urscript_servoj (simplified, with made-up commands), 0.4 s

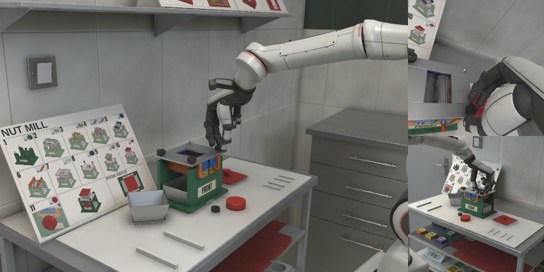R joints -10 -2 106 -40 50 30, 630 46 177, 4 -1 -100, 94 -33 5, 31, tips 21 40 176, 33 93 178, 9 92 178, -14 57 93, -30 55 85. Torso joints 408. Base. Camera -190 907 530, 69 -67 -27, -69 -72 2
servoj([-0.1690, -0.0432, 1.8583, -0.6956, 0.8782, 0.5293])
rq_move(197)
set_thumb([0.021, 0.040, 0.176])
set_index([0.033, 0.093, 0.178])
set_middle([0.009, 0.092, 0.178])
set_ring([-0.014, 0.057, 0.093])
set_little([-0.030, 0.055, 0.085])
set_torso([0.408])
set_base([0.000, 0.000, 0.0000])

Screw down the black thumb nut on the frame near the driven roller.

servoj([-0.0310, -0.0575, 1.8714, -0.1553, 0.7419, -0.2399])
set_thumb([0.021, 0.041, 0.176])
set_index([0.033, 0.092, 0.178])
set_middle([0.009, 0.093, 0.178])
set_base([0.000, 0.000, -0.0003])
